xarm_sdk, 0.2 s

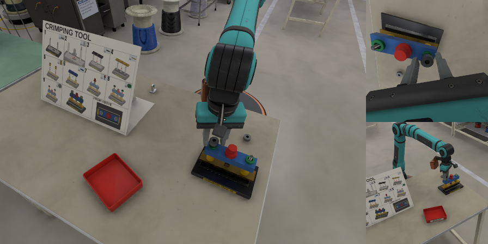R 740 139 126, 1 0 -100, 50 -87 0, 36. Base. Camera 1091 219 564, -61 -31 -73, -48 88 3
arm.set_servo_cartesian([739.6, 138.7, 126.3, -179.9, -0.4, 30.1])
arm.set_gripper_position(278)
base.move(0.0, 0.0, 0.0)

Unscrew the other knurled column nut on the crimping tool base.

arm.set_servo_cartesian([739.7, 138.7, 126.3, -179.6, -0.3, 22.7])
base.move(0.2, 0.2, 0.0)
